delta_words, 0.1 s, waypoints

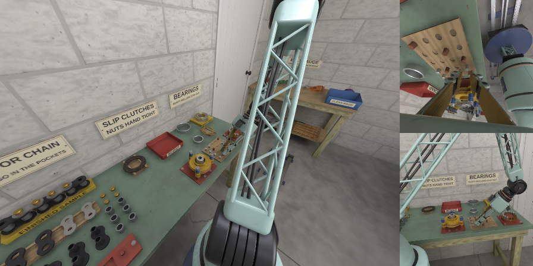R 158 614 619, -57 77 -30, 46 0 -89, 25. Base. Camera 670, 0 61 79, 100 0 0

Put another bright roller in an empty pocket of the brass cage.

R down 8 cw 1 B500499500
